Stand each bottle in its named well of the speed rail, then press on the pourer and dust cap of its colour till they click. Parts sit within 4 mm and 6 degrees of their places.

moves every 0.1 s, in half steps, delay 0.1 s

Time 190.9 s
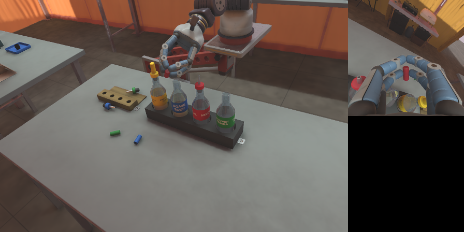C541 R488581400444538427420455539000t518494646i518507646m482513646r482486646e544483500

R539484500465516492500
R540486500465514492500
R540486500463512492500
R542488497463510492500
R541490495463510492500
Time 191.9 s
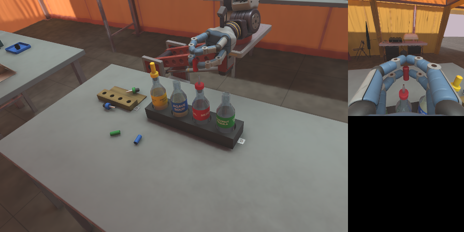C541 R506576399433501426426498567000t518494646i518507646m482513646r482486646e553490484

R504506500
hold
hold
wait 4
R500506500499500498500
R500512500
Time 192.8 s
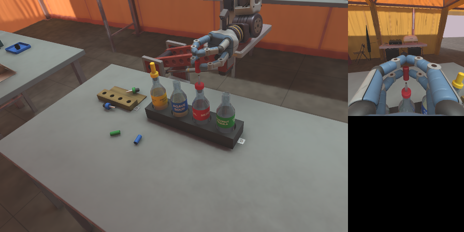C541 R507577399433499426426500567000t518494646i518507646m482513646r482486646e553491483

R501516502
R501518502498502501500
R502520499
R502522499
R500524500
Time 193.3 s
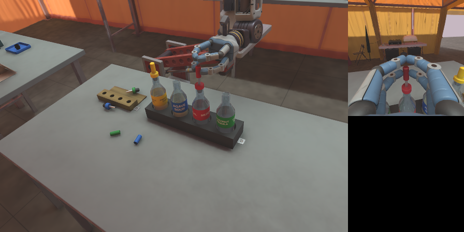C541 R507581400432499427427501568000t518494646i518507646m482513646r482486646e553493479

R500524500
R498520501
R498514501
R500508500
hold
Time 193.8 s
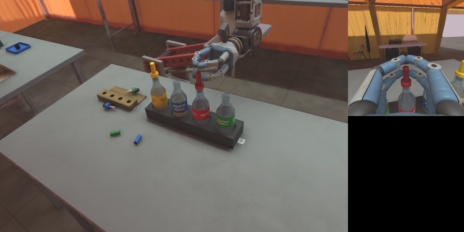C541 R507586400432499427427501568000t518494646i518507646m482513646r482486646e552497473

hold
hold
Rt500501500i500498500m500497499r500503499
Rt500495500i500504500m500501499r500499499
Rt500488501i500510501m500506500r500495500
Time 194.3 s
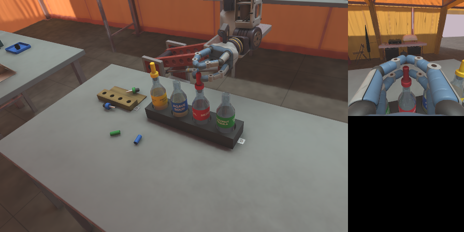C541 R507586400432499427427501568000t518493646i518508646m482513646r482486646e553497473

Rt500487501i500512501m500507501r500494501
Ri500510501m500506501r500495501
Rt500496500
Rm500501500r500499500
hold
